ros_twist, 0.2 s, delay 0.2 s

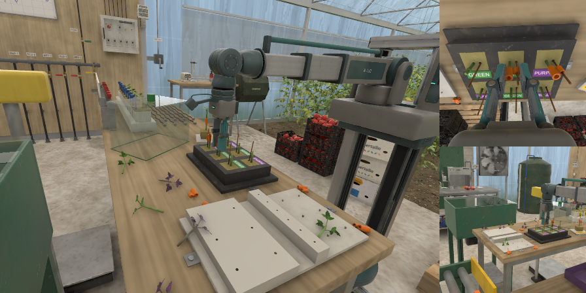R 788 -10 946, 0 0 -100, 0 -100 0, 22. Camera 1099 542 1174, -46 -81 -35, -88 47 7

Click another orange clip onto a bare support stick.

twist: {linear: {x: 0.000, y: 0.000, z: 0.000}, angular: {x: 0.00, y: 0.00, z: 0.00}}
gripper: {position: 0.033}
